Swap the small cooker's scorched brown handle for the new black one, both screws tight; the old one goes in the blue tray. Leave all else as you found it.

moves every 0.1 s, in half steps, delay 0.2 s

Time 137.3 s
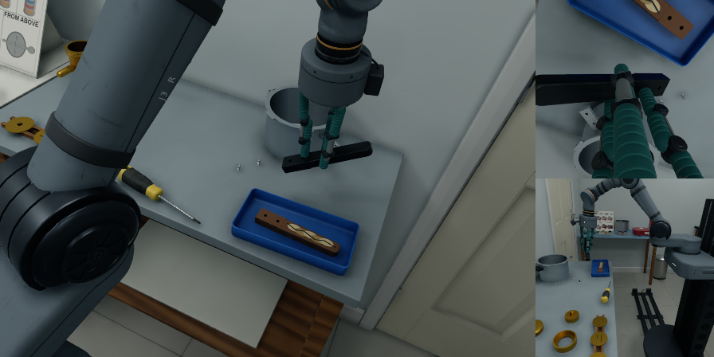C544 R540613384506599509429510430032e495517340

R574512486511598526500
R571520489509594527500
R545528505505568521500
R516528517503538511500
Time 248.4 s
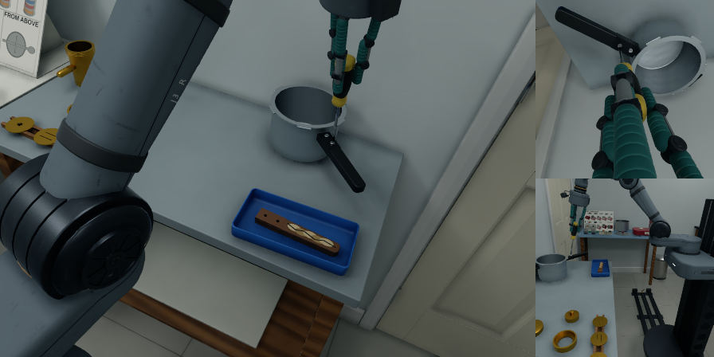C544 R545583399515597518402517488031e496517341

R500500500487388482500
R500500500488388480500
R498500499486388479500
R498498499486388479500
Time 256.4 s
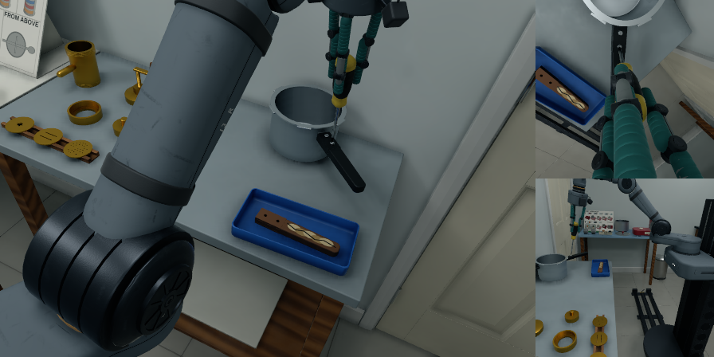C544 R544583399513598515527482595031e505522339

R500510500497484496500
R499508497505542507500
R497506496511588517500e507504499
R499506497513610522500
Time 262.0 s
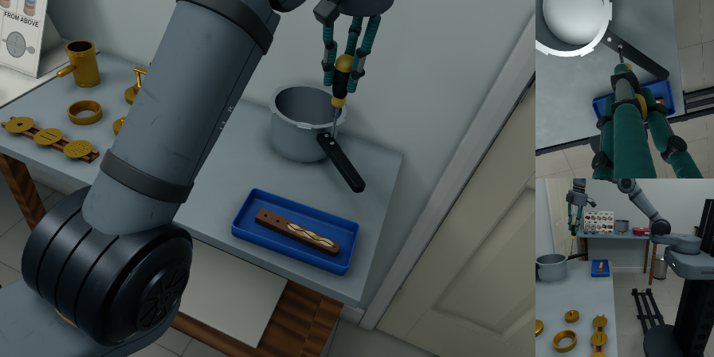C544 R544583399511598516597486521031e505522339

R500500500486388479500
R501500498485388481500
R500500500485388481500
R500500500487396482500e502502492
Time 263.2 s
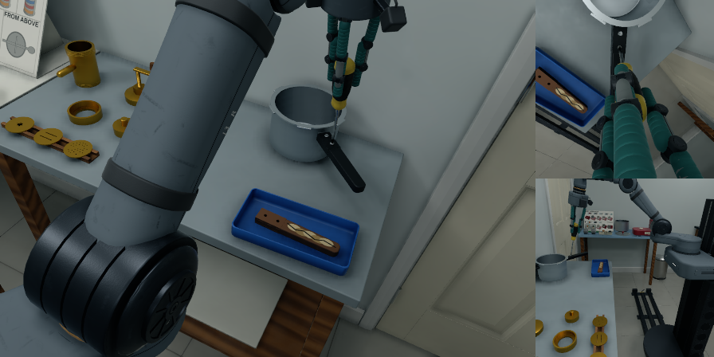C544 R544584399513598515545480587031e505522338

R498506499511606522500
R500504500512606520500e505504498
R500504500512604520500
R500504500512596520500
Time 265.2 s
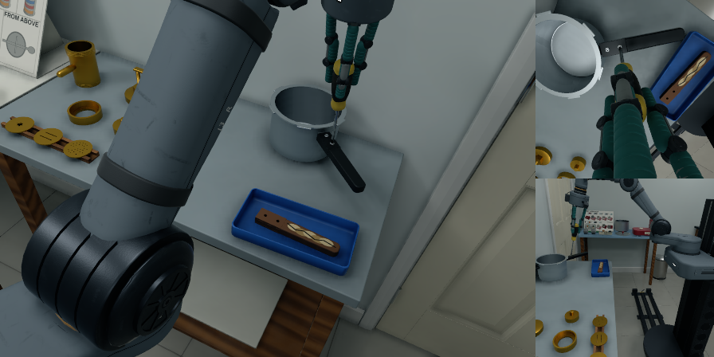C544 R544585399511598519573505432031e504520337

R500504500499502502500
R500504500
hold
R498504499499504502500
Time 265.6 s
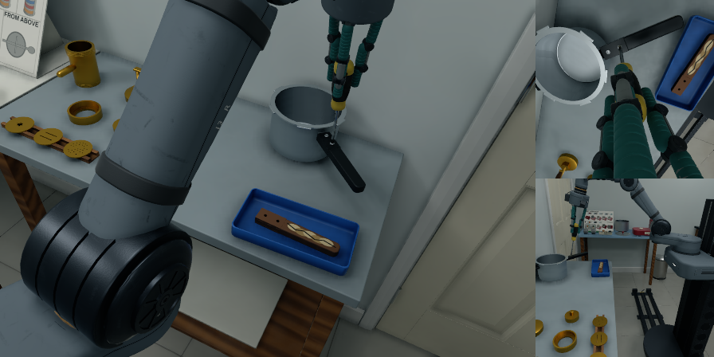C544 R544585399511598519563508423031e504519337

R500504500503530508500
R500504500505554512500
R498504499504542509500
R498504499501516503500
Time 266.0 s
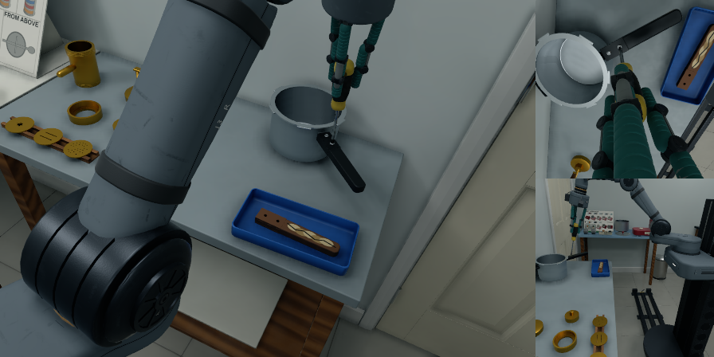C544 R544585399511598519551511415031e504519337

R500504500
hold
R500504500499506502500
R500504500503532508500
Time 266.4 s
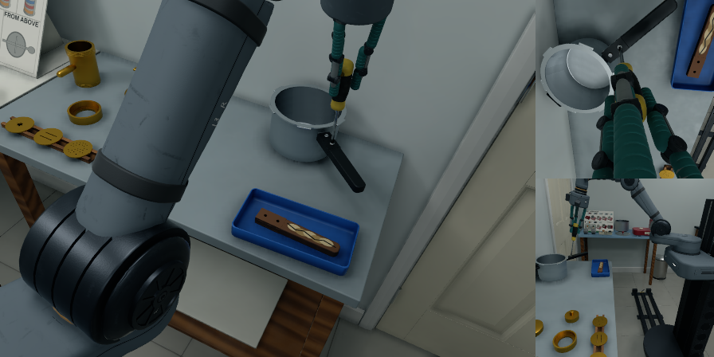C544 R544585399511597520539514409031e503519336

R500504500505556512500
R500504500504542509500
R498504499500516504500
hold
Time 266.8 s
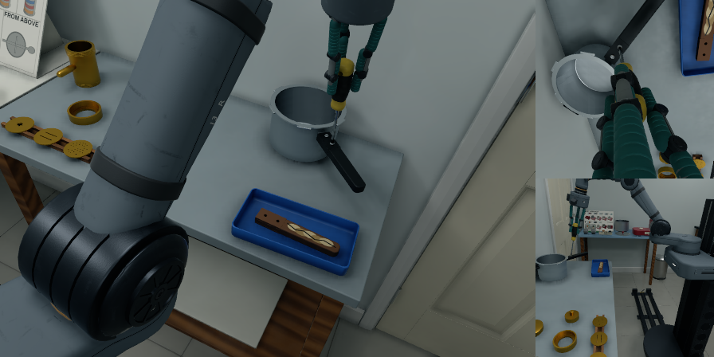C544 R544585399512597520513518403031e503518336

hold
R500504500504532506500
R500504500505558512500
R500504500504544509500
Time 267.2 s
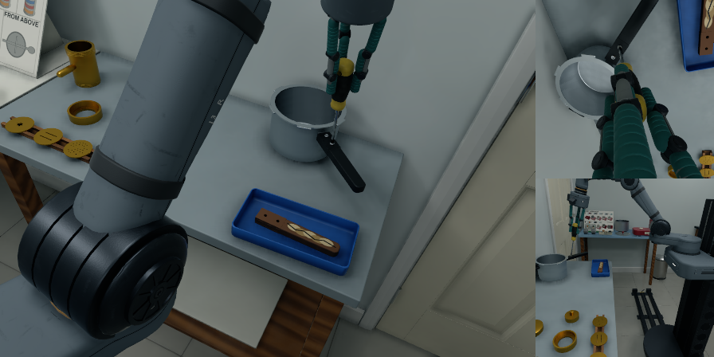C544 R544585399512597520508519402031e502518336

hold
R500504500499504502500
hold
hold
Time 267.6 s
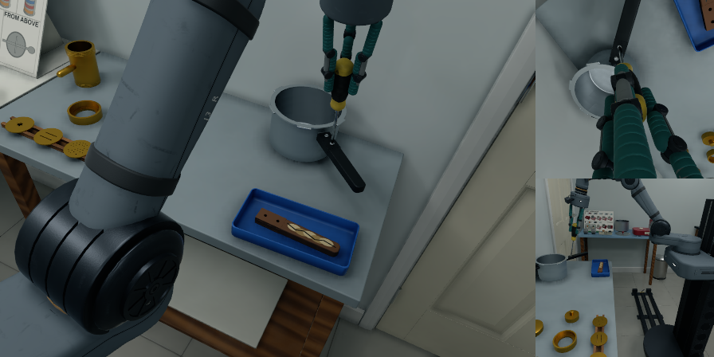C544 R544585399512597520482522404031e501517336

R500504500504532506500
R500504500507558513500
R500504500504544509500
R497504501501518503500
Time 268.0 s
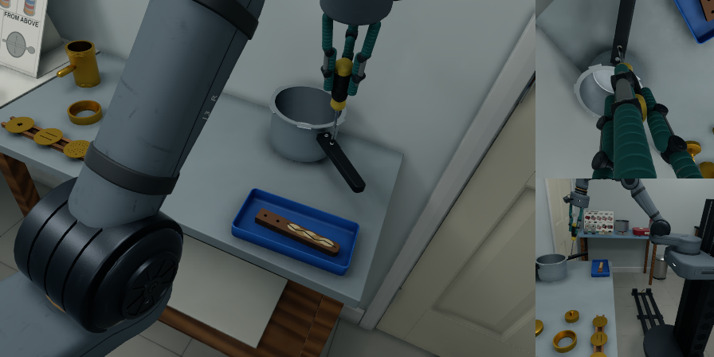C544 R544585399513597520466523409031e501518337

hold
R500504500
R500504500499506502500
R500504500503532508500
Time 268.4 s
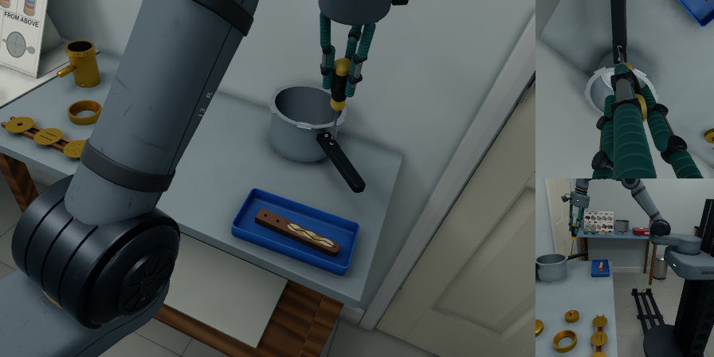C544 R544585399513597520454524415031e500517337

R500504500505556512500e502502501
R500504500504544509500
hold
hold
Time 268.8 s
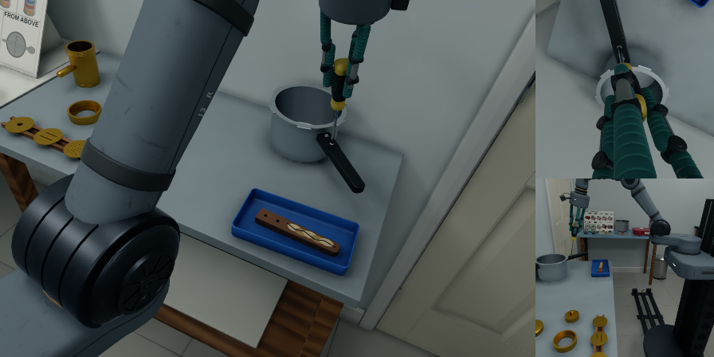C544 R544585399514597519433523429031e500517337

R500504500500504500500
hold
hold
R501504503504534506500
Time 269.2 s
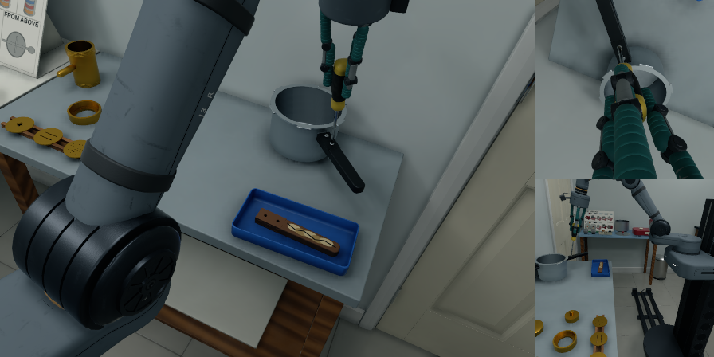C544 R544585399514597520431524432031e500517337

R502504501505560512500
R501504503504548509500
hold
R500504500
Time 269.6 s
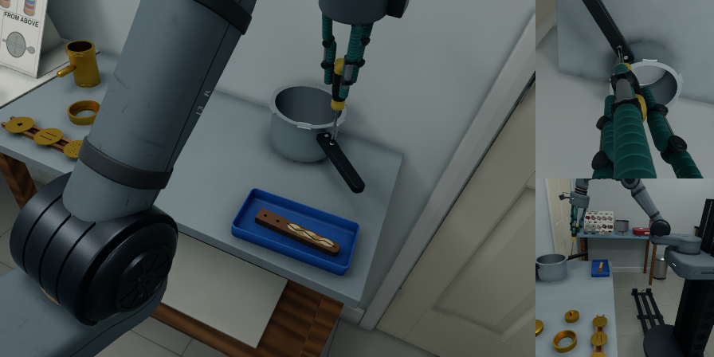C544 R544584399514597519415522452031e500517337

hold
R500504500501508503500
R500504500504536506500
R500504500506560510500
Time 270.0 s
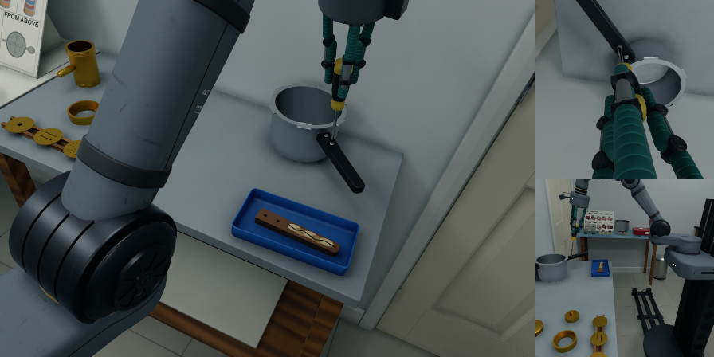C544 R544584399514597519413521455031e499517337

R500504500504546509500
R502504501503520504500
hold
hold
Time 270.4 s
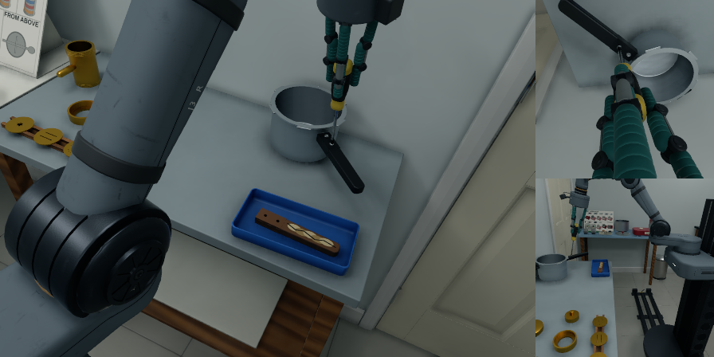C544 R544585399514597519403518482031e498517338

R502504501504548509500
R502504501510586516500
R502504501507568513500
hold
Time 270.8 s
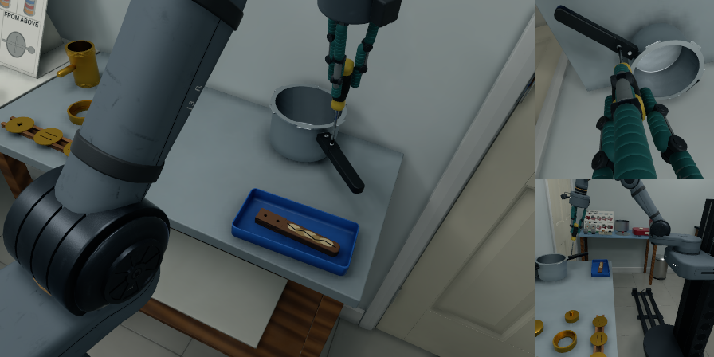C544 R544585399514597518401514505032e498517339

hold
hold
R500502500499490497500
R498498499497478496500
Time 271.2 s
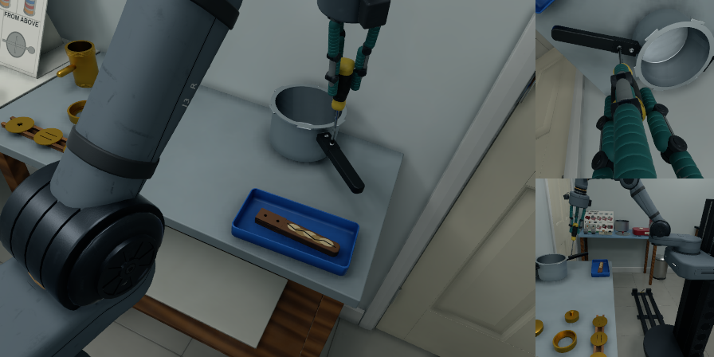C544 R544585399514597518403510524031e497517340

R500494500497482496500
R499486497498492499500
R493472492
R486462484499494497500
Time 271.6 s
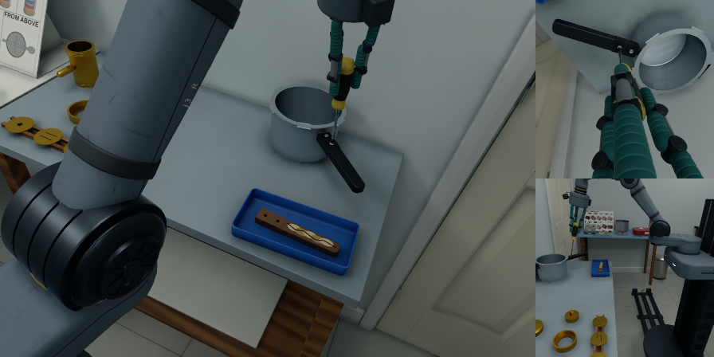C544 R544584399515597518402512514031e497517339

R469462477492470494500
R450470474486440488500
R444490478480418485500
R443510484476406485500
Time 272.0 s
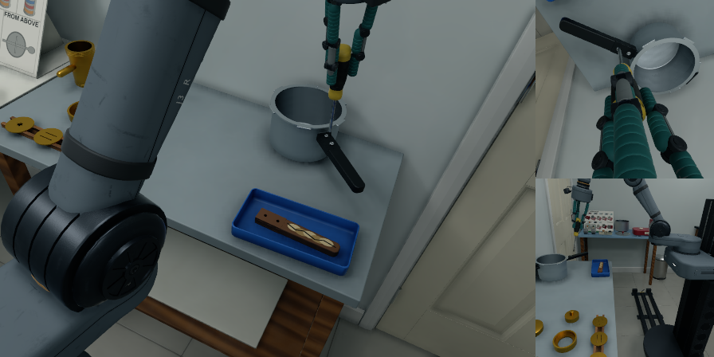C544 R539577395515597517401516497031e495514336

R445520490474402485500
R444520491475402487500
R442520486474402489500e482492486
R442520486476402490500e482494486
